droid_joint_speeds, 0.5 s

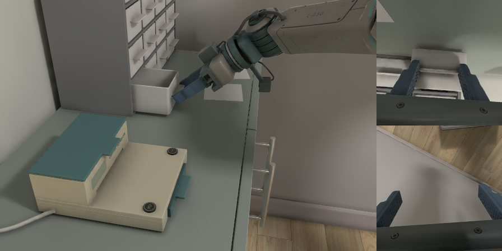R joints -10 0 123 0 -114 0, 359 -239 941, 0 0 -100, 0 100 0, 110. L joints -12 39 80 -12 -48 80, 441 686 847, 41 65 -64, -84 54 0, 55. Torso joints 930. Camera -207 929 1190, 79 -31 -53, -36 -93 1

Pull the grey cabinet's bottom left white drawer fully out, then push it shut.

[0.00, 0.01, 0.00, 0.01, 0.00, 0.00, 0.00, 0.26, 0.04, -0.37, 0.13, 0.20, -0.20, 0.59, 0.000]
